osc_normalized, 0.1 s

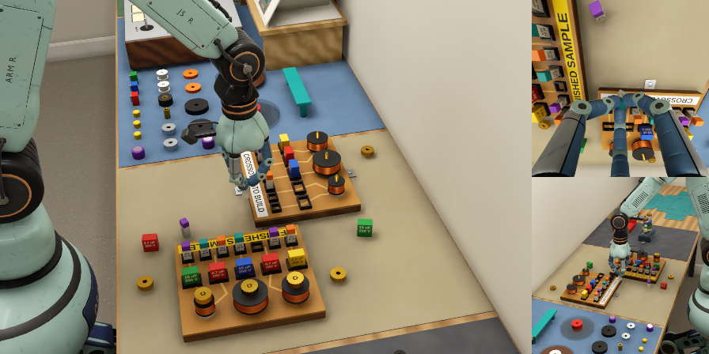R 342 59 79, -1 0 -100, 49 87 -1, 7, tips 0 -9 145, 11 6 146, -11 6 146. Base. Camera 224 -832 809, 14 77 -63, 98 -21 -5

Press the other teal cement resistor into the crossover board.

[0.067, 0.002, 0.000, 0.002, -0.010, 0.199, 1.00, 0.000, 0.000, 0.000, 0.000, 0.000, 0.000, 0.000, 0.000, 0.000, 0.000, 0.000, 0.000]
